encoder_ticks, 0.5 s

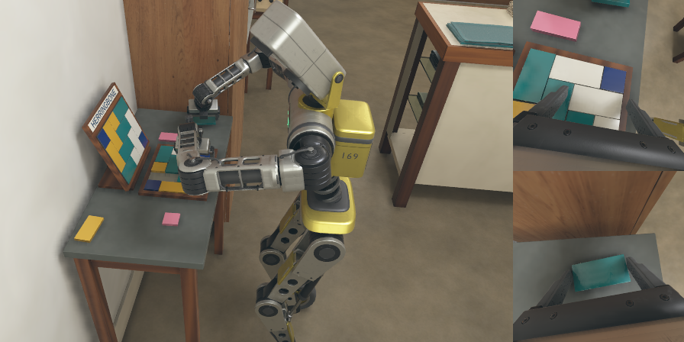R joints 80 64 -103 101 -128 88 125, 437 -439 31, 10 -54 -83, -98 -18 0, 98. L joints 78 3 -99 80 -92 47 -15, 418 -166 42, 0 -54 -84, -100 -1 0, 106. Torso joints 435. Base. Camera 167 1082 1017, 2 -77 -63, -100 -7 6
2957,2775,880,3198,593,3045,3467,98,2939,2083,927,2955,1004,2585,1877,106,435,0,0,2048

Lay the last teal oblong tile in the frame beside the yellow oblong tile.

2977,2767,889,3344,558,3084,3433,92,2978,2194,898,3038,917,2535,2071,109,436,0,0,2048
